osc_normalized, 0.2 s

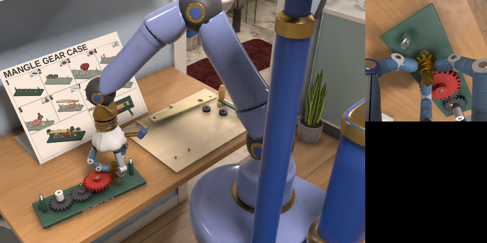R 406 225 54, -5 0 -100, -40 92 2, 27, tips 0 -22 133, 19 11 133, -18 11 133. Base. Camera -393 658 843, 62 -53 -58, -66 -75 -1

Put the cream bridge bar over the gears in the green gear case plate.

[0.003, -0.002, 0.008, 0.000, 0.000, 0.000, 0.59, 0.000, 0.000, 0.000, 0.000, 0.000, 0.000, 0.000, 0.000, 0.000, 0.000, 0.000, 0.000]
